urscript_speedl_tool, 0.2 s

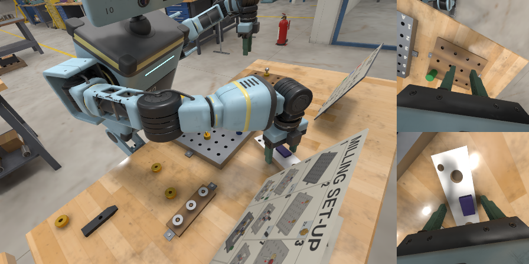R 185 488 416, 1 100 0, 92 -1 39, 80. L 170 340 905, -1 100 1, 49 0 87, 34. Base. Camera 508, -10 65 75, 99 15 0

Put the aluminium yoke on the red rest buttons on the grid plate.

speedl(in_tool([0.004, 0.001, 0.021, 0.00, 0.00, 0.00]), a=5) # right
rq_move(147) # right
speedl(in_tool([0.000, 0.000, 0.000, 0.00, 0.00, 0.00]), a=5) # left
rq_move(176) # left
set_base([0.000, 0.000, 0.00])
